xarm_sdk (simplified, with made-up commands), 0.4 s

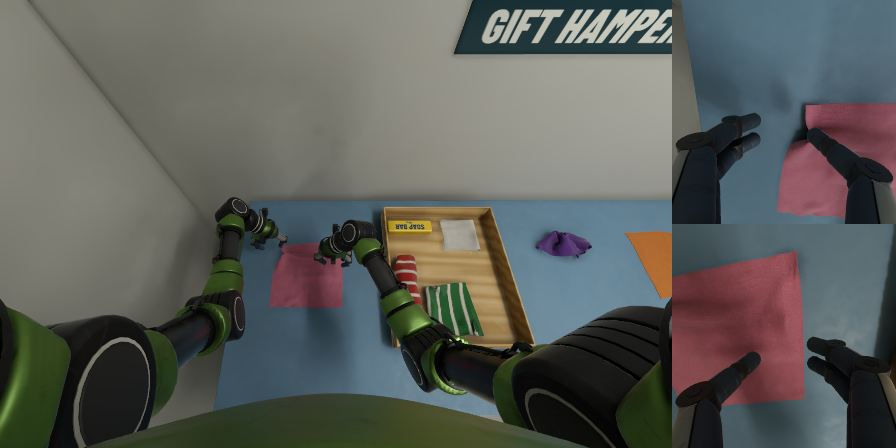R 467 8 82, 4 -1 -100, 0 -100 1, 49, tips 0 -34 146, 12 32 147, -12 32 147. L 543 237 58, 2 0 -100, 0 -100 0, 49, tips 0 34 145, 12 -33 147, -12 -33 146. Base. Head 0 60. Camera 101 1 989, 49 0 -87, 0 -100 0
right.set_servo_cartesian([467.0, 7.9, 82.5, 179.6, -2.2, 0.2])
right.set_gripper_position(332)
right.move_thumb(0.0, -33.9, 145.7)
right.move_index(11.5, 32.5, 147.0)
right.move_middle(-11.5, 32.4, 147.0)
left.set_servo_cartesian([543.2, 236.8, 58.3, -180.0, -1.1, 0.0])
left.set_gripper_position(333)
left.move_thumb(0.0, 33.8, 145.4)
left.move_index(11.5, -32.7, 146.6)
left.move_middle(-11.5, -32.6, 146.4)
base.move(0.0, 0.0, 0.0)
head.move(0.0, 60.3)

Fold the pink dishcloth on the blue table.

right.set_servo_cartesian([422.3, 49.6, 77.0, 179.5, -1.5, -0.4])
right.set_gripper_position(336)
right.move_thumb(0.0, -34.2, 145.8)
right.move_index(11.5, 32.8, 147.0)
right.move_middle(-11.5, 32.7, 147.0)
left.set_servo_cartesian([545.1, 231.7, 49.8, -180.0, -1.1, 0.0])
left.set_gripper_position(337)
left.move_thumb(0.0, 34.1, 145.5)
left.move_index(11.5, -33.1, 146.6)
left.move_middle(-11.5, -32.9, 146.4)
base.move(-0.1, -0.1, 0.0)
head.move(-0.1, 60.2)
